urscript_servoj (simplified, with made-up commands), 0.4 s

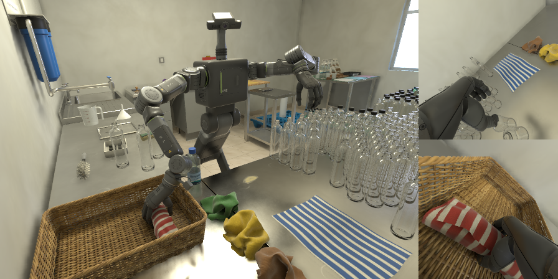R joints 75 65 -117 72 55 -65 125, 398 -618 24, -1 -2 -100, -8 -100 2, 44, tips 18 16 124, 20 75 125, 4 74 125, -13 75 122, -28 79 109. L joints 94 30 -78 103 65 -84 59, 504 52 363, 0 0 -100, -97 22 0, 46, tips 15 -16 125, 21 -77 125, 4 -78 126, -13 -78 122, -28 -80 109. Torso joints 363. Base. Camera 1052 -820 604, -77 52 -38, 57 82 -4
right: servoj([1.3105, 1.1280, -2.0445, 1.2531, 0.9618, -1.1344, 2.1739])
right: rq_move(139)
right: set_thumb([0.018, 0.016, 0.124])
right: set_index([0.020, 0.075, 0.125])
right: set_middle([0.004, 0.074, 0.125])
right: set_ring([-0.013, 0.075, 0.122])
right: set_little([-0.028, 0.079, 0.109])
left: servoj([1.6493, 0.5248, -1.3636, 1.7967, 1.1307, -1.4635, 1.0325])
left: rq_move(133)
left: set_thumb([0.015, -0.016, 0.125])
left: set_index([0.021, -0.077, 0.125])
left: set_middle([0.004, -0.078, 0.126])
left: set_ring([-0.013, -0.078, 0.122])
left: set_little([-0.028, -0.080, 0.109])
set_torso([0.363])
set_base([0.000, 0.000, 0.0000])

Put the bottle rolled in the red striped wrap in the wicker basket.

right: servoj([1.3147, 1.1310, -2.0434, 1.2556, 0.9623, -1.1372, 2.1707])
right: rq_move(115)
right: set_thumb([0.015, 0.013, 0.125])
right: set_index([0.021, 0.081, 0.126])
right: set_middle([0.004, 0.082, 0.125])
right: set_ring([-0.012, 0.082, 0.122])
right: set_little([-0.028, 0.083, 0.109])
left: set_thumb([0.015, -0.017, 0.124])
left: set_middle([0.004, -0.077, 0.126])
left: set_ring([-0.013, -0.079, 0.122])
